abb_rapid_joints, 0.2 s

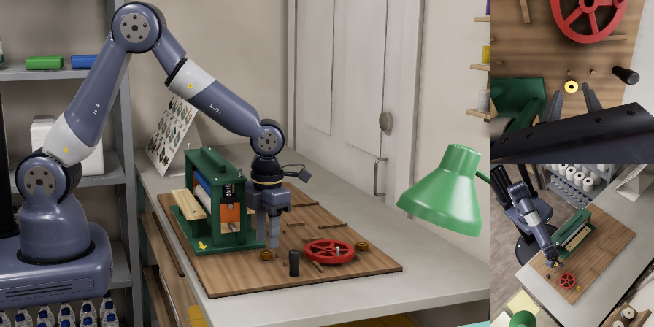R joints 18 39 87 0 53 -33, 498 -140 941, 0 0 -100, 25 -97 0, 38. Torso joints 531. Base. Camera 111 -1284 1415, 28 93 -25, 96 -29 -1
MoveAbsJ [17.8,39.1,87.4,0.1,53.4,-32.6], vmax, fine, tool0;
g_MoveTo 38.2;
Set_torso [531.5];
Set_base [0.0,0.0,0.0];

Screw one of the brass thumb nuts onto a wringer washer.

MoveAbsJ [17.6,40.5,88.2,0.1,51.2,-32.4], vmax, fine, tool0;
Set_base [0.0,-0.1,0.0];
